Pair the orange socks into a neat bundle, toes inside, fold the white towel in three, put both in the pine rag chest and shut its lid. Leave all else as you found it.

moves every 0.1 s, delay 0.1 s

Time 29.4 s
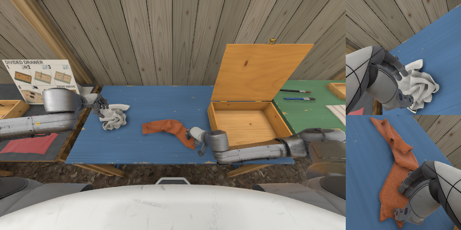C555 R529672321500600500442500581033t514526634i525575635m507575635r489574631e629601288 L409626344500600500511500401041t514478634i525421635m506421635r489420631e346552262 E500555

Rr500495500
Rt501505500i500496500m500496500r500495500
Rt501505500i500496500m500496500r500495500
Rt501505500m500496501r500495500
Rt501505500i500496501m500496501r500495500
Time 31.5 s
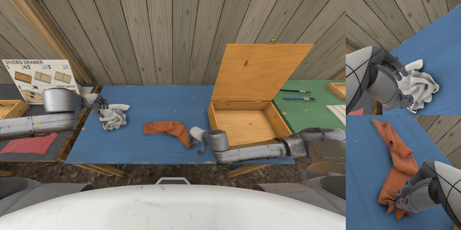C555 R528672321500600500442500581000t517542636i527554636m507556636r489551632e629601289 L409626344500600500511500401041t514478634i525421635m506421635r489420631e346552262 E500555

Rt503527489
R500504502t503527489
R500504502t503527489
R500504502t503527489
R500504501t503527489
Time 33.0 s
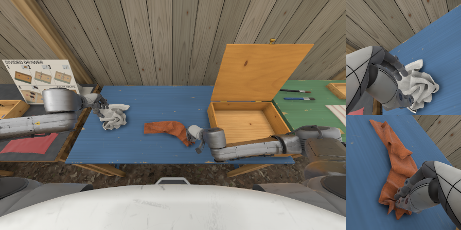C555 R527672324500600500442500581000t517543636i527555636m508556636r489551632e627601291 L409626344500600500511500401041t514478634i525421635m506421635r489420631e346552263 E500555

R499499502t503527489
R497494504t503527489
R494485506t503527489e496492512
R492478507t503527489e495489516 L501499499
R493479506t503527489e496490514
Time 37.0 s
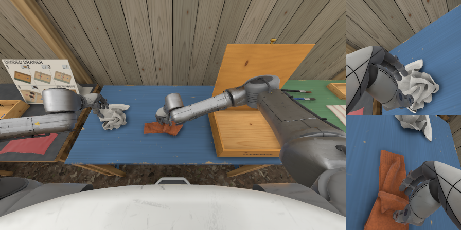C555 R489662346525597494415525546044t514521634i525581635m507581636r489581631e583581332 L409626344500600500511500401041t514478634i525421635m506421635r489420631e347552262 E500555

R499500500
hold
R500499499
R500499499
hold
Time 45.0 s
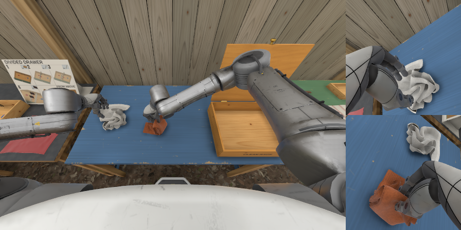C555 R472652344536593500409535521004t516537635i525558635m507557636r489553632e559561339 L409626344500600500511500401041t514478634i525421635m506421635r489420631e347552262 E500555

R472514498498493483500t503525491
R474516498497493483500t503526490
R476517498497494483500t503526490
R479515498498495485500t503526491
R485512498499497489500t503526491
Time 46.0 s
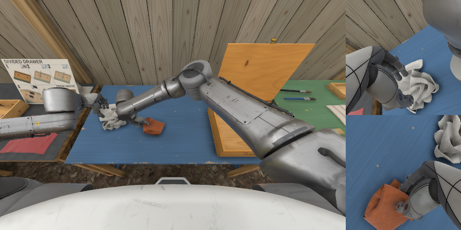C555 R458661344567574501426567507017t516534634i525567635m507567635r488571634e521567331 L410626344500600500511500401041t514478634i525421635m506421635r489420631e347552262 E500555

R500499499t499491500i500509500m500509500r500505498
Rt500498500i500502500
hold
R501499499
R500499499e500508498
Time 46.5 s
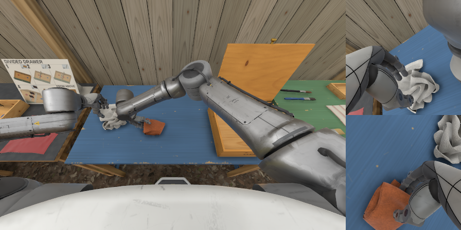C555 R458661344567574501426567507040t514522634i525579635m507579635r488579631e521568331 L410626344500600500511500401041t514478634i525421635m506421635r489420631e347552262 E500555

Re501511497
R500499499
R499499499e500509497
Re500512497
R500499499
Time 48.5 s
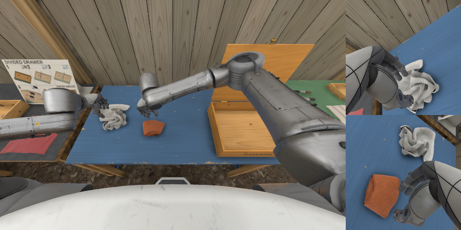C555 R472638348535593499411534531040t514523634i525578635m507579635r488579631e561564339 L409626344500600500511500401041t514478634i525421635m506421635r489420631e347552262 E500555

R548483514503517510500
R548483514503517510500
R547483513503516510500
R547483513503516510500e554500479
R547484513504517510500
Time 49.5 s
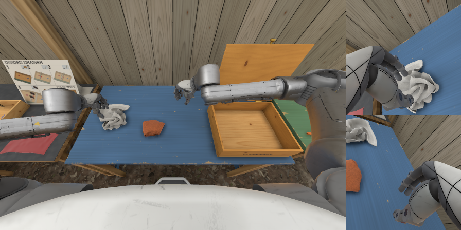C555 R513623361501600500435500576040t514523634i525578635m507579635r488579631e615566320 L409626344500600500511500401041t514478634i525421635m506421635r489420631e346552262 E500555

hold
hold
hold
B500502500
B500509500
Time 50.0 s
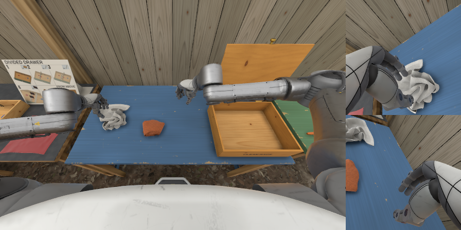C555 R514623361500600500435500576040t514523634i525578635m507579635r488579631e617566318 L409626344500600500511500401041t514478634i525421635m506421635r489420631e346552262 E500555

B500520500
B500531499
B500541499
B500549500
B500556500
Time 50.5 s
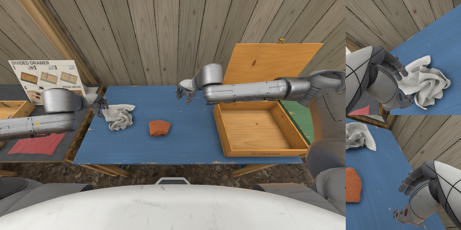C555 R514623361500600500435500576040t514523634i525578635m507579635r488579631e619566318 L408626344499600500511500401041t514478634i525421635m506421635r489420631e348552262 E500555

B500562500
B500566499
B500568500
B500570500
B500570500
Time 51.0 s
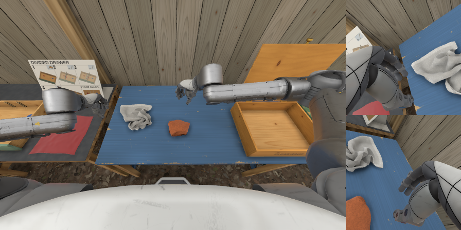C555 R514623361500600500435500576040t514523634i525578635m507579635r488579631e617566318 L409626344500600500511500401041t514478634i525421635m506421635r489420631e346552262 E500555

B500567499
B499562500
B499557500
B500551500
B500543499
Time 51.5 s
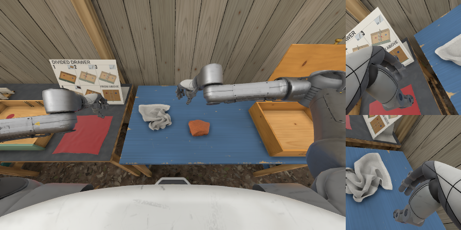C555 R515623361500600500435500576040t514523634i525578635m507579635r488579631e621566318 L410627344500600500511500401041t514478634i525421635m506421635r489420631e350552262 E500555

B500534500
B500523500
B500513500
hold
hold
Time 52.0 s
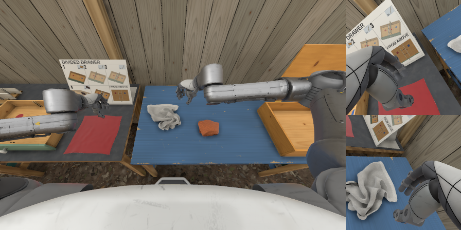C555 R515623361500600500435500576040t514523634i525578635m507579635r488579631e619566318 L410626344500600500511500401041t514478634i525421635m506421635r489420631e347552262 E500555

hold
hold
hold
hold
hold
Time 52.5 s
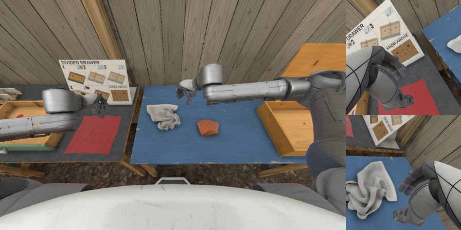C555 R514623361500600500435500576040t514523634i525578635m507579635r488579631e617566318 L409627344500600500511500401041t514478634i525421635m506421635r489420631e347552262 E500555

hold
hold
R499503502500498500500t500502500i500498500m500497500r500498500 L506502503t501497499i500503500m500502500r500503500
R497508506500496500500t500505499i500497499m500499500 L512507509t501494499i500502500m500501500
R494516513500492500500t500501500i500499500r500499500 L521514517500501500500t500498500i500500501r500501500
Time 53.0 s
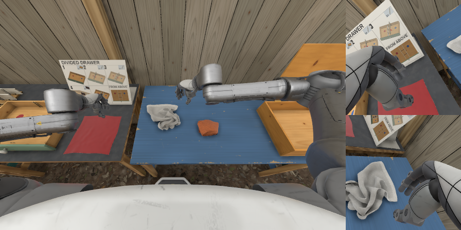C555 R514624362500600500434500575038t514524634i525577635m507578635r488578631e617566319 L410627345500600500511500401039t514477634i525422635m506422635r489421631e346553263 E500555

R492522518500489500500t500501500i500499500 L528519524t500499500i500501500r500501500
R490525521500487501500t500507499i500496500m500498500 L534523528500501500500t500493499i500505499m500503500
R490526521500486501500t500499500i501500500m500499500 L536524530500501500500t500501500i500502499m500501500
R490526521501486501500t500502500i500499500 L537524529501502500500
R490527521501486500500t499496501i500503500 L537524529t499504501i500498501e530536538
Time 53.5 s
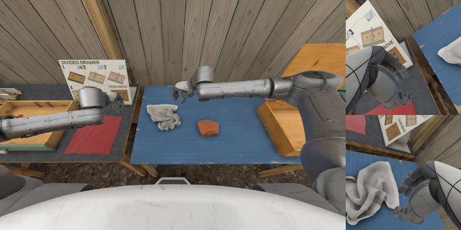C556 R509636372500600499420501560032t515528633i525575635m507577635r488577631e611569322 L425638358500600499509499400032t515472634i525425635m506424635r489423631e354573279 E500555

R489527521501486500500 L537524529501501500500
R489526522501485501500 L536524530500501500500
R489527522500485501500 L536524530
R489526522500486500500 L536523530501502500500
R490525521501487500500 L535523528
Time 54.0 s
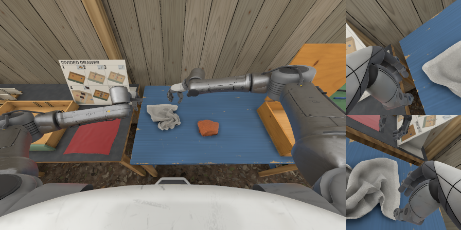C556 R502652385500600499406500535036t514525634i525577635m507577635r488577631e594569331 L445653375500600499507499400036t514475634i525423636m506423635r489423631e374592299 E500555

R491523519501488500500 L532521526e534517524
R493517514501490500500 L525516519501501500500
R495511508501493500500 L516509513
R498504503 L507504505
R499501499
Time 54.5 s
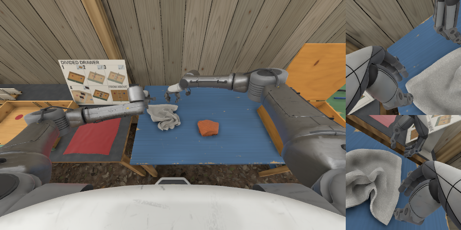C556 R499660391500600500402500520036t514525634i525577635m507577635r488577631e583575333 L456660384499600500505500400036t514475634i525423636m506423635r489423631e385598307 E500555

L500499499
R501499498500500500500
hold
hold
hold
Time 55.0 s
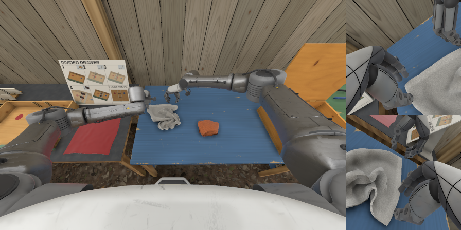C556 R499660391500600500402500520036t514525634i525577635m507577635r488577631e583575333 L456660384500600500505500400036t514475634i525423636m506423635r489423631e385598307 E500555

hold
R500498498
L499499499
hold
R500499499
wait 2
R501504498 L500504499
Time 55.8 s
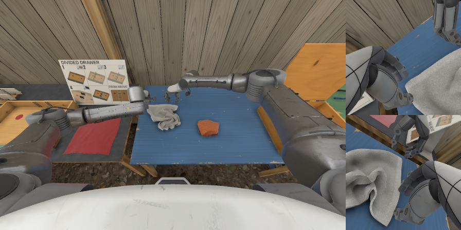C556 R498660391500600500402500520036t514525634i525577635m507577635r488577631e583575333 L456660384500600500505500400036t514475634i525423636m506423635r489423631e385598307 E500555

R501510498e493507500 L500510499
R500517498e490511499 L501517498
R500520499 L501520499
R500521498 L501520499
R501516499 L500517499
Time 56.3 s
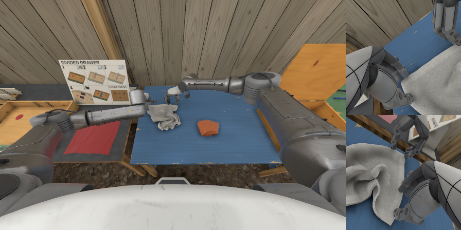C556 R499668391500600500402500520036t514525634i525577635m507577635r488577631e580580332 L456668385500600500505500400036t514475634i525423636m506423635r489423631e387602305 E500555

R500511498 L501512498
R501507498t500502500i500499500m500499500r500498500 L501507499t501497500i500503500m500501501r500502500
R500504498t501505500i500496500m500496500r500495500 Lt501494500i500506500m500504501r500505500
R500504499 L501505499
R499504500t501505500i500496500m500496500r500495500 Lt501494500i500506500m500506500r500505500
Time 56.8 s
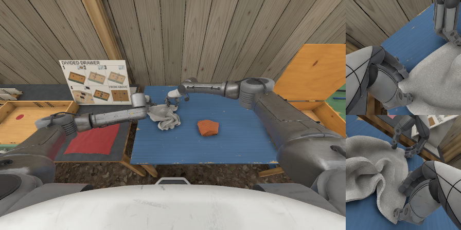C555 R498672392500600500402500520034t514525634i525576635m507576635r489575631e578583333 L456671385500600500505500400033t514474634i525426636m506424636r489425631e388604306 E500555

R498504500t501505500i500496500m500496500r500495500 Lt501494500i500506500m500506500r500505500
Rt501505500m500496501r500495500 Lt500499500i500507500m500506500r500505500
R498504499t501506500i500496501m500496501r500495500 Li500507499m500506499r500505500
R498504499i500496500m500495500r500495500 Lt500499499i500507499m500506499r500505500
R498504499t501506500i500495500m500495500r500495500 Li500506500m500506500r500505500
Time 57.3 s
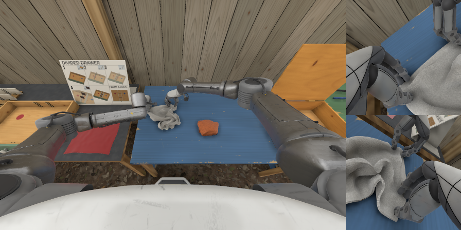C555 R497672393500600500402500520024t515530635i525569636m507570635r489567631e576583333 L456671385500600500505500400022t515473635i525436636m506434635r489434631e388604306 E500555

R498504499t501507500i500494500m500495500r500495500 Li500505500r500505500
R498504499t500502499m500495500r500495500 L500505499i500505500m500505500r500505500
Ri500495500m500494500r500495500 Li500506500m500506500r500505500
R499505499i500494500m500494500r500495500 Li500506499m500506499r500505500
R499504499i500494500m500494500r500495500 Li500506499m500507499r500505500
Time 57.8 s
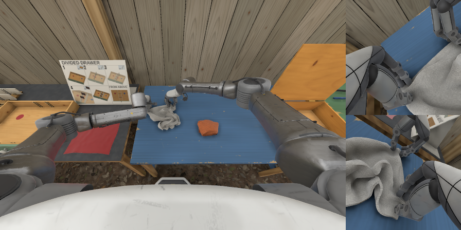C555 R496672393500600500402500520015t515532634i525563636m507564636r489560631e576583333 L456671385500600500505500400016t515474634i525443636m506440636r489441631e388604306 E500555

R499504499i500494500m499494500r500495500 Lm500507499r500505500
Ri500494499m499494499r500495500 Lm500506499r500505500
R500504499i500494499m500494499 Lt501491499i499501499m500502498
R500504499t500503500i500497499m500499499 Lt502482497i498505498m499504497
R500503499t501511498i499496498m500497499 L500504499t503475494i497509496m499507496
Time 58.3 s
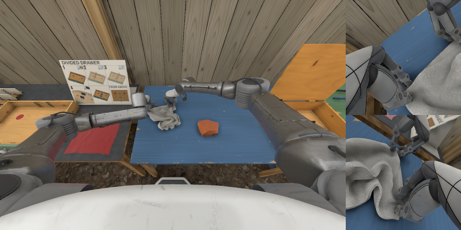C555 R495672393499600500402499520009t515530634i525554635m506557636r489552632e575584333 L456671385500600500505500400011t515474634i525449634m507445636r489448632e388604306 E500555

R501497499t502520495i497492497m499495498 L499497499t502476493i497509496
R501488499t503525492i497490496m499492497 L499489500t502479494i497509496m500508497
R501476499t502522493e507483505 L499477500t502480494i497510496e494488505
R501467498t502520493i498489495e508477506 L501467498t502480494i497511495m500505498e493483507
R501468497t502520493m500497499 L501468497t502479493m499507497e494483507
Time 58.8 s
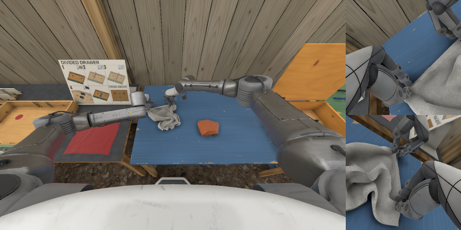C556 R495667392500600500402500520000t516538634i524551635m506550633r489552632e577580333 L456667384500600500505500400000t516465634i524449635m507448635r489449631e387601305 E500555

R501476497t502520493i497487494 L501476498t502478493
R500488498t502518493m500497499 L500488499t502478493
Rt501517493i495487494m500497499 Lt502479493
Rt501517494 L501499500t502479493
Rt501516494i493489495 Lt502479493
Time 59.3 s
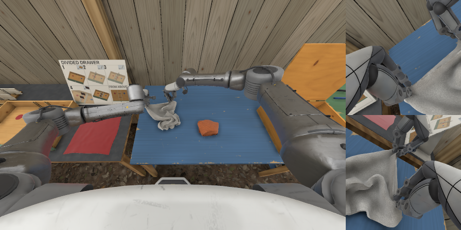C556 R495658392500600500402500521000t517543632i529552635m506549633r489552632e580573334 L456658384500600500505500400000t516464634i523448635m506449635r489449631e385596307 E500555

Rt501516494 Lt502479493
Rt501516494i493488495 Lt502479493
Rt501516494 Lt502479493
Rt501515494i495486494 Lt502479493
Rt501516494m500496499 Lt502479493
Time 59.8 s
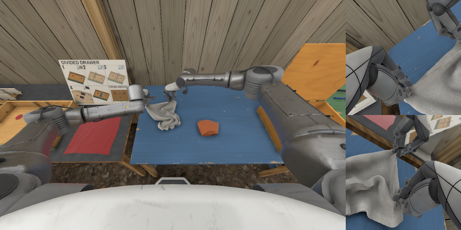C556 R495658392500600500402500520000t517543633i526553635m506549633r489552632e580573334 L456658384500600500505500400000t516464634i523448635m506449635r489449631e385596307 E500555

Rt501516493 Lt502479493
Rt501516493 Lt502479493e500492505
Rt501517494 Lt502479493e498476513
Rt501517494 Lt502479493e498462520
Rt501517494 Lt502479493e501458522
R501498499t501517493 Lt502479493e504459521
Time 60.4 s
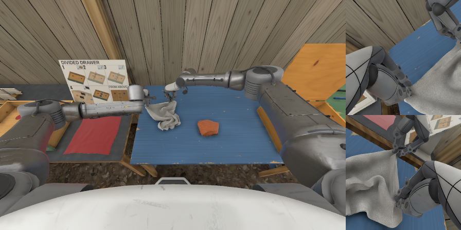C556 R495658392500600500402500520000t517543633i526552635m506549634r489552632e580573334 L456658384499600500505500400000t516464634i523448635m506449635r489449631e384584313 E500555

Rt501518493 Lt502479493e506458520
Rt501518493 Lt502479492e510459520
Rt501517493 Lt502479492e514460520
Rt501517493 Lt502479492e517462519
R501496495t501517493 L501495497499500500500t502479493e514470514
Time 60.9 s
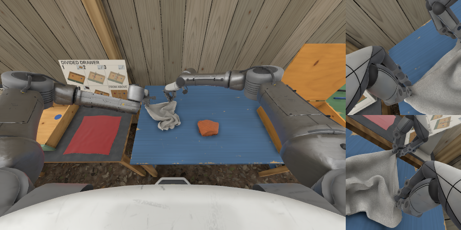C556 R495658392500600500402500520000t517543633i526552635m506549634r489552632e580573334 L456658384500600500505500400000t516464634i523448635m506449635r489449631e387567321 E500555

R502490491499500500500t501517493 L502490492498500500500t502479493e507480507
R503479483497501500500t501517493 L503482484496500500500t502479493e499481501
R504469475495502499500t501517493 L504472478495500500500t502479493e497476500
R506462469494503499500t501517493 L505465473494500500500t502479492e495469498
R507459466493503499500t501517493 L507462470493500500500t502479492
